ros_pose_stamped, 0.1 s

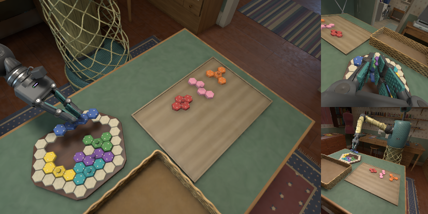R 771 -546 145, 82 24 -51, 27 -96 0, 13. Camera 1124 -614 676, -31 43 -85, 74 67 7
pose: {position: {x: 0.7707, y: -0.5457, z: 0.1451}, orientation: {x: -0.862, y: -0.120, z: -0.488, w: 0.070}}
gripper: {position: 0.0127}

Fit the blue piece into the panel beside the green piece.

pose: {position: {x: 0.7519, y: -0.5608, z: 0.1122}, orientation: {x: -0.854, y: -0.164, z: -0.484, w: 0.097}}
gripper: {position: 0.0090}
